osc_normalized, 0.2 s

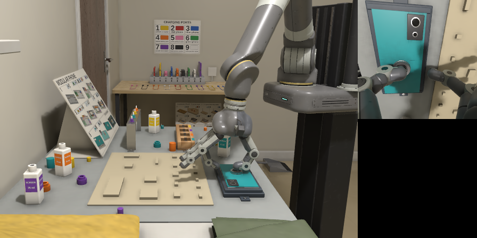R 496 324 39, 8 -2 -100, 96 -26 9, 37, tips 0 -31 158, 30 125 157, 0 29 160, -30 122 159. Camera 914 1213 407, -29 -93 -23, -96 29 2

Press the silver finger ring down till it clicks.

[0.001, -0.005, -0.022, 0.000, 0.000, 0.000, 0.51, 0.000, 0.000, 0.000, 0.000, 0.000, 0.000, 0.000, 0.000, 0.000, 0.000, 0.000, 0.000]
